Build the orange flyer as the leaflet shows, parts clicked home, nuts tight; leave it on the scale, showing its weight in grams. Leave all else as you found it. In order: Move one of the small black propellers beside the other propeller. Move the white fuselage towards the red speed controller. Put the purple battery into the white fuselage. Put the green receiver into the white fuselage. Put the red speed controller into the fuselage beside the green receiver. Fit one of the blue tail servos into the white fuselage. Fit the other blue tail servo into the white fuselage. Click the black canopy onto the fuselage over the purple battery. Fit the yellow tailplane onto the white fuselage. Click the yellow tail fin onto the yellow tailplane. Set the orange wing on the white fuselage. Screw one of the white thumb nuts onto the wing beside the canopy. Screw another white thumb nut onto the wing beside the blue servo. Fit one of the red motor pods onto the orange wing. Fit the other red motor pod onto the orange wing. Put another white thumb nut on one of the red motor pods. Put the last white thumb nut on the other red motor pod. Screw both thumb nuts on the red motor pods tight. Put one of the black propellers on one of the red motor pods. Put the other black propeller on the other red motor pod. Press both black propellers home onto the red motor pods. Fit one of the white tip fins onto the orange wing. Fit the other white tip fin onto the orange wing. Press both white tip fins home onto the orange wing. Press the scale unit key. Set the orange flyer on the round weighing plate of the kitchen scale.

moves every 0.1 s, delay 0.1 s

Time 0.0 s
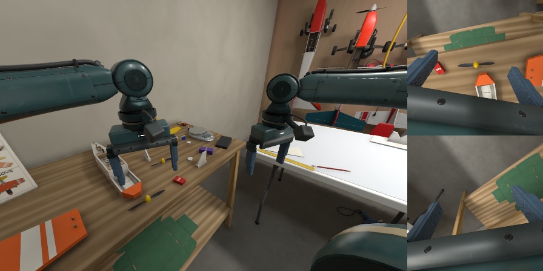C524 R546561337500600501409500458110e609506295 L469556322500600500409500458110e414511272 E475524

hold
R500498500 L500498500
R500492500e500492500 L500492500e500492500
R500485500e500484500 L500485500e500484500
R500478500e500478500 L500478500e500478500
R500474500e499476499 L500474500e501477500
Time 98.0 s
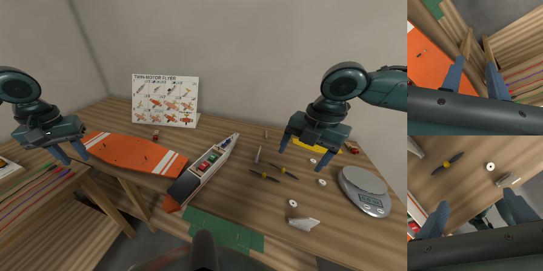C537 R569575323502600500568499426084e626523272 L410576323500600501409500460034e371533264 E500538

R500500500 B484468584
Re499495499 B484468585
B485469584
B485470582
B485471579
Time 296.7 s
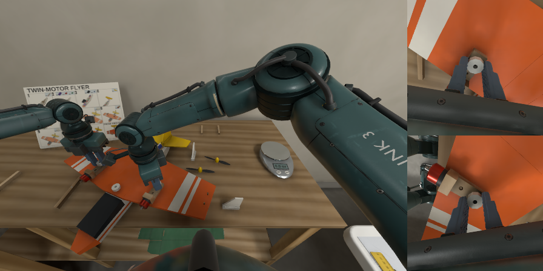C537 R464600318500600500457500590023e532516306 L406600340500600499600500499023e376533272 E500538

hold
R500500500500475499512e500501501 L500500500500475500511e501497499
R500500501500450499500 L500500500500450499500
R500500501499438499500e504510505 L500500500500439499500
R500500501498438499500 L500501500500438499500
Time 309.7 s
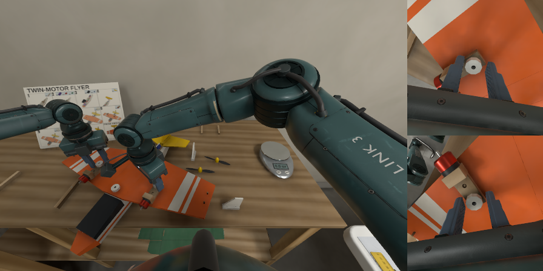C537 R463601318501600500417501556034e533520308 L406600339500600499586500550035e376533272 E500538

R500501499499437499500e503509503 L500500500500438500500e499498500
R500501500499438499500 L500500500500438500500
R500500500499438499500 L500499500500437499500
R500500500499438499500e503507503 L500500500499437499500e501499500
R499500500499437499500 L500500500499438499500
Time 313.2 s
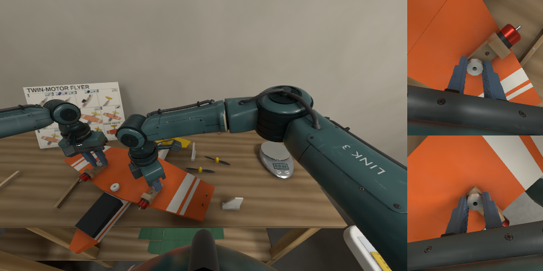C537 R463601318499600500550501414023e537530312 L406600340501600501400501492024e376531272 E500538

R499500502502563502500 L502501499500563500500
R499500502502559502500e497492498 L502500499500559500500
R499500502502538501500 L503500499500538500500
R498500502502515501500 L503501498500515500500
L503501498500503499500
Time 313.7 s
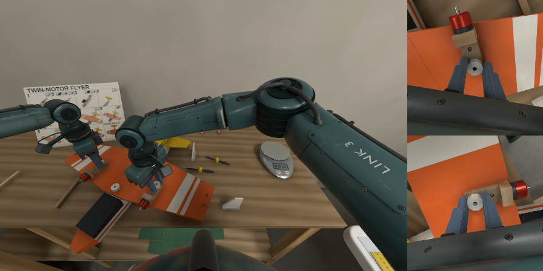C537 R463601318500600500456500410023e536527311 L405600340501600500438501578024e376532272 E500538

R498499502
hold
R498499502501504501500 L503501499499504499500
R498499502502524501500 L503501499500525500500e501496501
R498499502502543501500 L503500499500543500500
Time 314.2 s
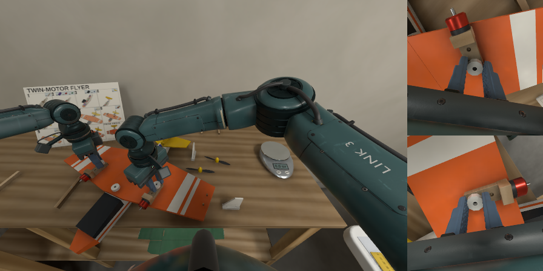C537 R463601318500600501452501412023e536527311 L405601340501600500442501581024e376532272 E500538

R498499502502535501500 L503500498500535500500
L504500498500515499500
hold
R498499502502500501500
hold
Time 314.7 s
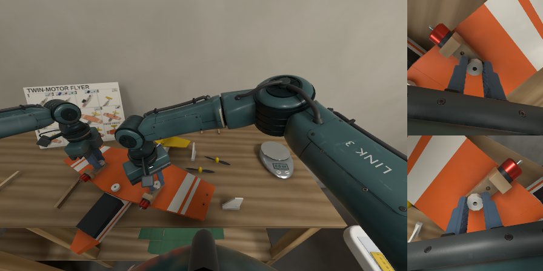C537 R464601318501600500420501440023e535526310 L405600340501600500480500598024e376532272 E500538

hold
R498499502501500501490 L503501498499500499490
hold
hold
L504500499
R498499502502503501500 L504500499500504499500
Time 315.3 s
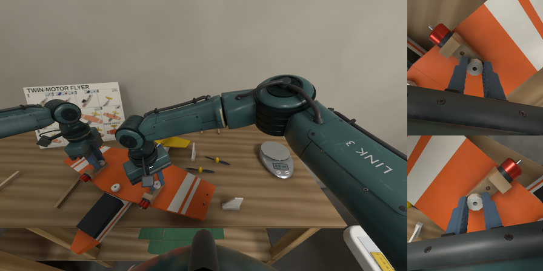C537 R464601318500600500420501440022e536526310 L405601340501600499480501598024e376532272 E500538

R498499502502519501500e497494498 L504500499500521499500
R497500502502538501500 L504500499500539499500
R497500502503548501500 L504501499500549499500
R497499501503550501500e494491496 L504501499500552499500
R496499501503550501500 L505500499500552499500
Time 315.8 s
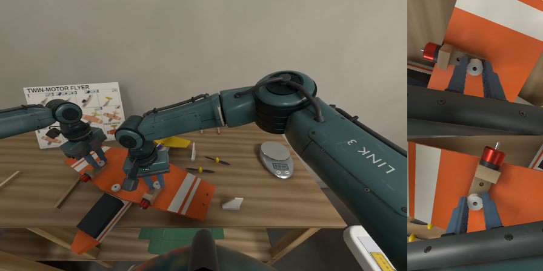C537 R463601318501600500401501489022e535525310 L405601340501600499534501594024e376532272 E500538

R496499502502550502500 L505500499500552499500e501497501
R496500502502551502500e496492496 L505500498500552499500
R496499503502548502500e495492496 L505500498500549499500
R497499503502531502500e496493497 L505500498499532499500
R497499503501513501500 L504500498499513499500
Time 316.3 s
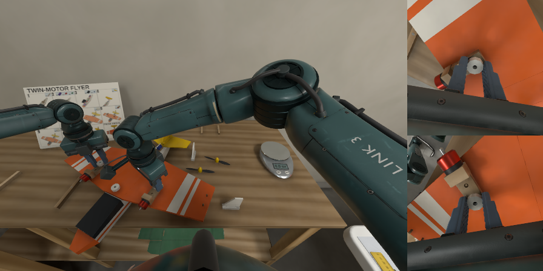C537 R463601317501600500426501567022e532521308 L406601340500600499594500534024e376532273 E500538

hold
hold
R498499502501500501500
R498499502501498501500 L504500499499496499511
L504500499499478499500
L503500499499458499500
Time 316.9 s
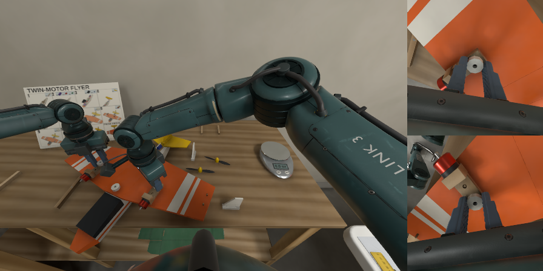C537 R463601318501600500428501570022e532520308 L406601340500600499594500533029e377532273 E500538

L501500500499447499500
L500500500500445499500
L499500500499445500500e500497499
L499500499499445500500
L500499500499445500500
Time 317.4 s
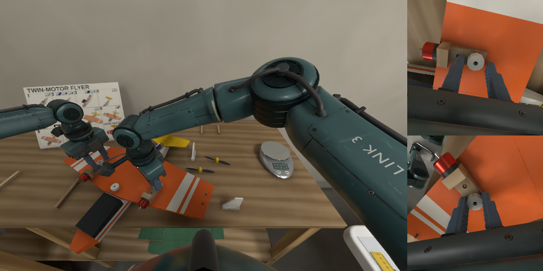C537 R462601318501600501428500569022e532520308 L407600340502600499529501596034e376532273 E500538

L500500500499449500481
L500500500499467500500
L500500500500487500500
hold
L501500500500504500500
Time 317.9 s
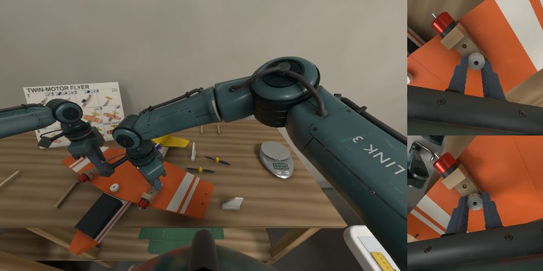C537 R462601318501600501427500568022e532520308 L406600340502600499471501596022e376532273 E500538

L501500500500521500500e501496501
L501500500501539500490
L500500500501550500500
L500500499500552500500
L500500500500552500500e500500500
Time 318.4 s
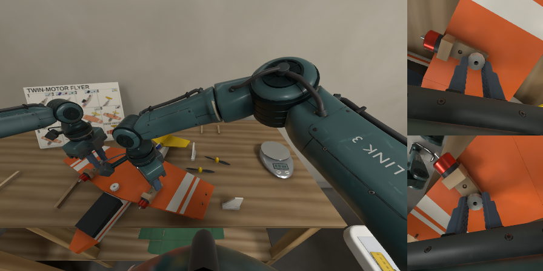C537 R462601318501600501428500569022e532520308 L407600340502600499524501597022e376532273 E500538

L500500500501553500500
L500500500501553500500
L500500500501553500500e500500500
L500500500501553500500
L500500500501551500500
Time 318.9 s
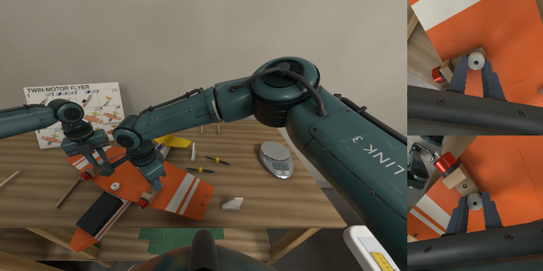C537 R462601318500600501428500570022e532520308 L406600340501600499591500541023e376532273 E500538

L500500500500533500500
L500500500500514500500
hold
hold
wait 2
R500500500500500500512 L500494500500500500500
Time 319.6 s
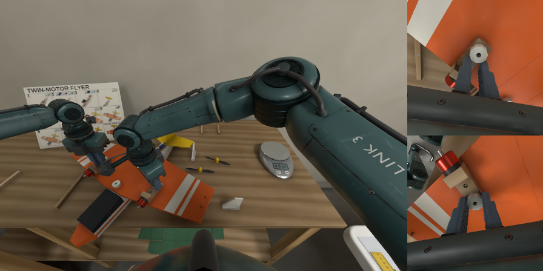C537 R462601318500600501428499570022e532520308 L407601340500600498600500503012e376533273 E500538

L500488500500500500503
L500484500
L500484500
L500486500
R500500500500496500500 L501490500500496500521
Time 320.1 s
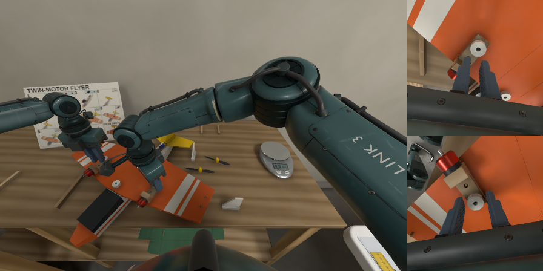C537 R462601318500600501428499570034e532520308 L407595340500600498600500503015e376532273 E500538

R500500500499478500500 L504495501500475500500
R500500500499458500500 L508498502500452500500e502496503
R501500501499448499500 L510500502499441500500e503497505
R500500500499446499500 L510500502500438499500e503497505
R500500500499445499500 L509500502500438499500e502498503
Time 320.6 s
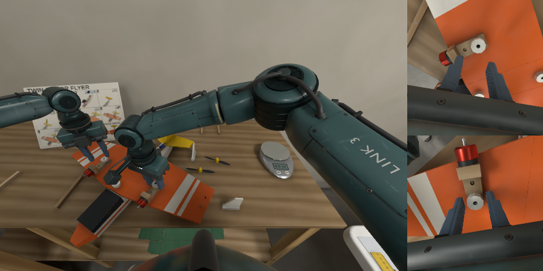C537 R462601318500600501404499527034e534522309 L409592340501600499583500555036e377530274 E500538

R500500500499445500500 L507500503500438500500e502498503
R501500500499445500500 L505500504500438500500e503496504
R500500500499446499500e502507502 L503500505500437500500
R499500499499445499500 L501500505500437499500
R499500499499445499500e500505501 L498500505500438499500
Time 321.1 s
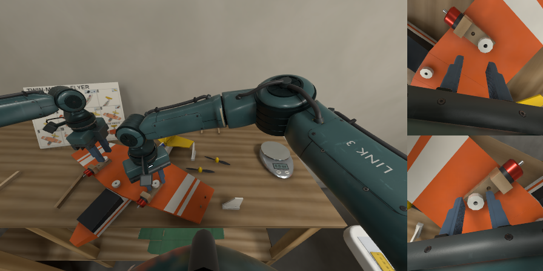C537 R463601318499600500424499435034e536526310 L413592342501600501487499599036e378528275 E500538

R500500500499445500500 L495500505500438499500
R500500501499446499500 L493500506500437500500
R500500500499446499500e499506501 L491500504500437500500e501498501
R499500500499445499500 L490500503500438499500e500497499
R499500500499445500500 L490499500500438499500e499499498
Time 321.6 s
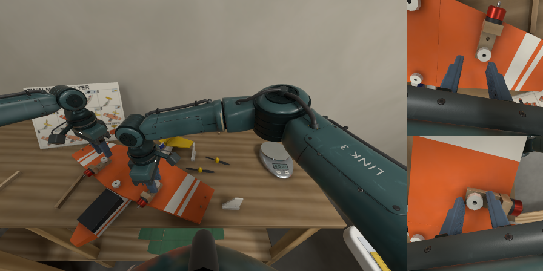C537 R462601318499600499511499401034e536530311 L410592345500600502405499531036e379528276 E500538

R499500500499449499500 L491500499500442499500e499499498
R500500500499467499500 L494500499500462500500
hold
R500500500500498500500
hold
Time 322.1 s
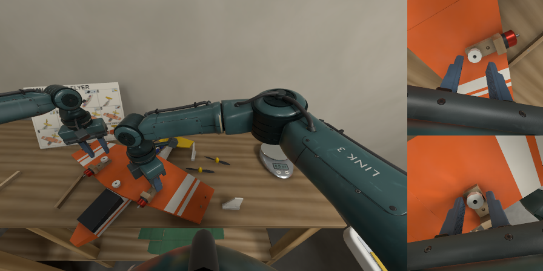C537 R462601318500600499572499430034e536532311 L406592345499600502411500455036e378527275 E500538

L500501500500500500500
R500500500500498500500 L500502499499497499500
R500500500500494500500 L501503499499495499500
R500500500500491500500 L501506500499494499500
R501500501501489500500 L501509500499494499500
R501500501501490500500 L501512500
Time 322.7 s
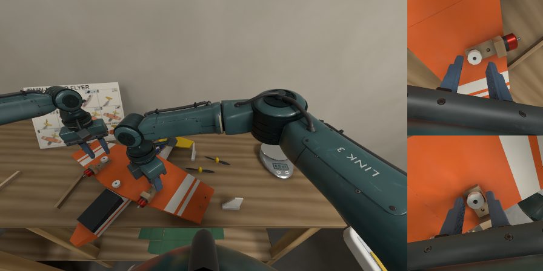C537 R462601318500600499577499436034e536532311 L407593345500600500413500450036e378528276 E500538

R500500500500491500500 L500515500500498500500
R500500500500493500500 L500514500
R500500500500496500500 L500512500
R500500500500498500500 L500507500
hold
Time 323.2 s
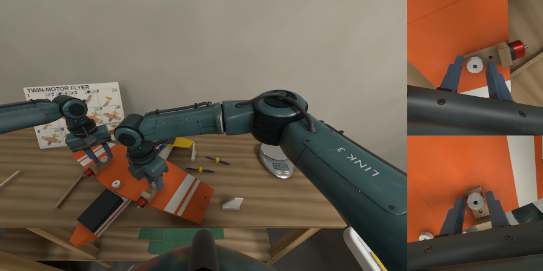C537 R462601319500600500585500447034e536533312 L407600344500600500415500447036e379530277 E500538

hold
R500500500500500500481 L500500500500500500479
hold
hold
hold
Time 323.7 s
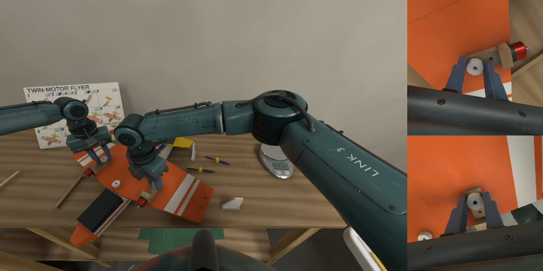C537 R462601319500600500585500448024e536533312 L407601345500600500415500447024e379530277 E500538

hold
hold
R500500500500512501500e500497500 L500500500500524500490
R500500500500521501500 L500500500500545500500
R501499501501518500500 L500500499500537500500
hold
